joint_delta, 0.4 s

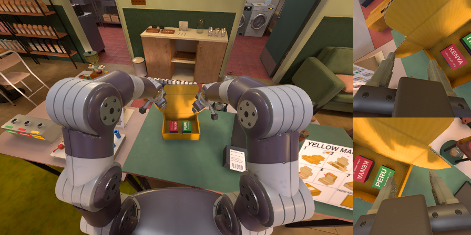R joints -9 6 24 97 -7 22 -21, 536 -126 179, 52 3 -85, 51 -81 28, 66. L joints -15 16 5 105 -24 21 -15, 549 93 203, 58 0 -82, -63 -64 -44, 66. Torso joints 578. Base. Head 0 49. Camera 20 0 679, 66 0 -75, 0 -100 0

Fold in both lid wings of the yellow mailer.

R512498485486450502394500 L500499500500499500501500 B500500500
